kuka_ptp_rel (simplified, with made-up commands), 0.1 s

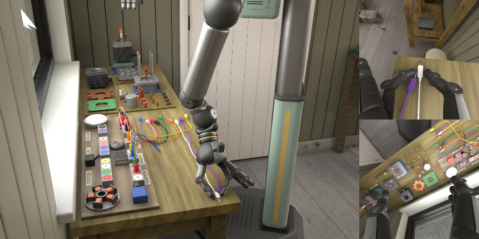R joints 127 -3 -118 79 -68 42 80, 546 39 454, 0 0 -100, 0 100 0, 126, tips 0 -75 145, 23 74 147, 0 74 147, -23 74 147. L joints 24 81 -95 94 -48 -46 -42, 87 668 16, -29 59 -75, 89 46 3, 16, tips 0 19 144, 23 -102 130, 0 -14 145, -23 -101 130. Torso joints 910. Base. Camera -33 1587 686, 22 -88 -43, -97 -24 -1

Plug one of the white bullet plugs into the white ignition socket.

R: PTP_REL {A1 0.02, A2 0.11, A3 0.05, A4 0.14, A5 0.00, A6 -0.06, A7 0.04}
L: PTP_REL {A1 0.02, A2 0.17, A3 0.02, A4 0.20, A5 -0.06, A6 -0.05, A7 0.04}
L: GRIP(0.0)
L: SET_thumb({thumb_x 0.0, thumb_y -9.1, thumb_z -5.2})
L: SET_index({index_x 0.0, index_y 1.3, index_z 1.3})
L: SET_middle({middle_x 0.0, middle_y 11.8, middle_z -8.7})
L: SET_ring({ring_x 0.0, ring_y 0.9, ring_z 0.8})
